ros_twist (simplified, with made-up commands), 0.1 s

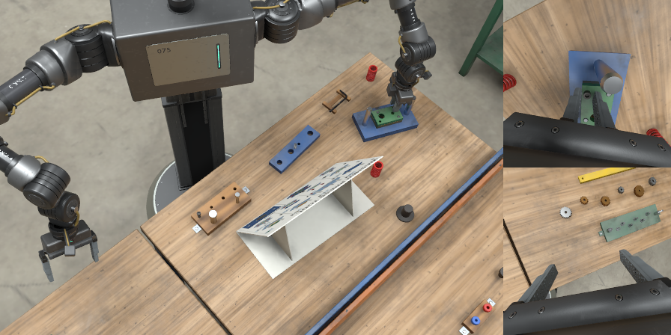R 560 -391 272, 40 -11 -91, 35 -90 26, 110. L 116 684 67, 0 0 -100, 100 -8 0, 21. Base. Camera 1122 -52 1679, -47 11 -88, 21 98 1

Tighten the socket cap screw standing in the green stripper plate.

right_twist: {linear: {x: 0.000, y: 0.000, z: 0.000}, angular: {x: 0.00, y: 0.00, z: 0.00}}
right_gripper: {position: 0.110}
left_twist: {linear: {x: 0.000, y: 0.000, z: 0.000}, angular: {x: 0.00, y: 0.00, z: 2.11}}
left_gripper: {position: 0.021}
cmd_vel: {linear: {x: 0.000, y: 0.000}, angular: {z: 0.00}}
